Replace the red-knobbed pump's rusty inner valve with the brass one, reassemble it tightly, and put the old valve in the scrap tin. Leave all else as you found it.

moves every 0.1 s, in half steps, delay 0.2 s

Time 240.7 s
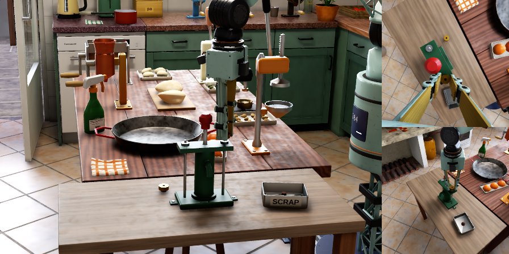C518 R522644686500600500548500588031e590484747

R500500500500432500500
R500500500500418500500
R500500500500416500500
R500500500500414500500
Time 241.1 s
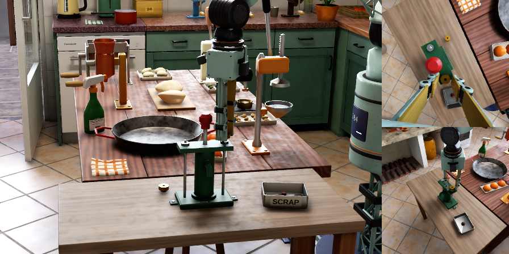C518 R522644686500600500532500595043e590484747

R500500500500414500500
R500500500500416500500
R500500500500416500500
R500500500500416500500
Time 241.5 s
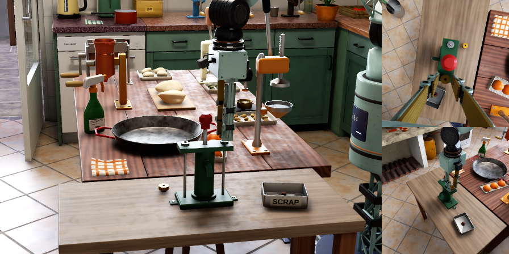C518 R522644686500600500477500597043e590484747

R500500500500422500469
R500500500500454500500
R500500500500492500500
R500500500500536500500
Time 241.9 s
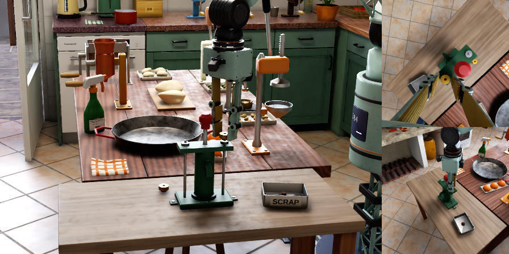C518 R522644686500600500421500561043e590484747

R500500500500568500500
R500500500500582500500
R500500500500586500500
R500500500500584500500
